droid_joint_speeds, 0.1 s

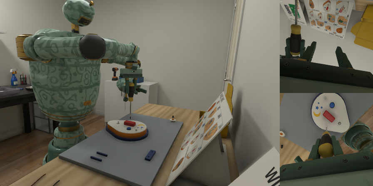R joints 100 2 -89 97 126 -111 -11, 397 65 988, 2 0 -100, -62 -79 -1, 29. L joints 76 69 -125 141 -44 -69 -45, 406 171 968, 87 -49 -5, 49 87 0, 56. Torso joints 306. Base. Camera 795 -705 1150, -40 90 -19, 91 42 4

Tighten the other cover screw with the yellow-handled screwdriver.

[-0.21, 0.28, 0.35, 0.04, 0.08, -0.46, -1.64, 0.83, 0.00, -0.01, 0.01, 0.00, 0.02, -0.01, -0.01, 0.49, 0.000, 0.000, 0.000, 0.00]
